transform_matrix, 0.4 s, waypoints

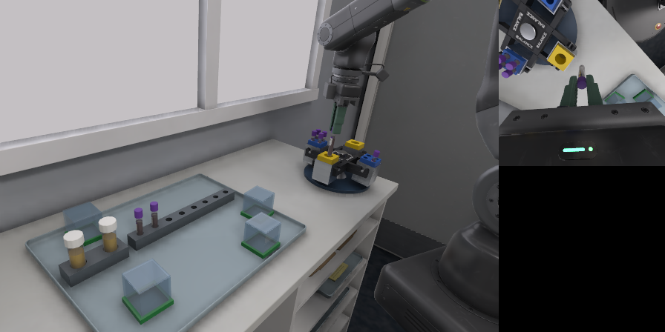R 498 5 1022, 0 0 -100, -93 36 0, 14. Base. Camera -130 561 1264, 81 -41 -42, -41 -91 8
matrix: -0.358 -0.934 0.000 0.498 -0.934 0.358 0.002 0.005 -0.002 0.001 -1.000 1.022; gripper: 0.014
base: 0.000 0.000 0.000

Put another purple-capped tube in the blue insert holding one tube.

matrix: -0.359 -0.933 -0.001 0.510 -0.933 0.359 -0.004 -0.150 0.004 0.000 -1.000 1.018; gripper: 0.009
